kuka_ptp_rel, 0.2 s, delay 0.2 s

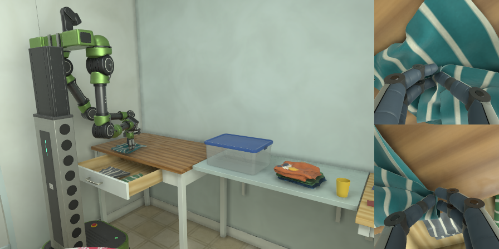R joints -21 -9 103 36 -63 122, 422 -25 825, 8 7 -99, -34 -94 -10, 0, tips 0 -9 146, 12 6 147, -12 6 148. L joints -6 21 65 33 -106 59, 547 116 809, 3 1 -100, -65 -76 -3, 0, tips 0 5 142, 12 -7 144, -12 -6 145. Torso joints 694. Base. Camera -866 -1597 1400, 77 61 -20, 62 -79 -2

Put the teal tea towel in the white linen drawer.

L: PTP_REL {A1 0.00, A2 -0.06, A3 0.21, A4 0.03, A5 -0.13, A6 0.09}
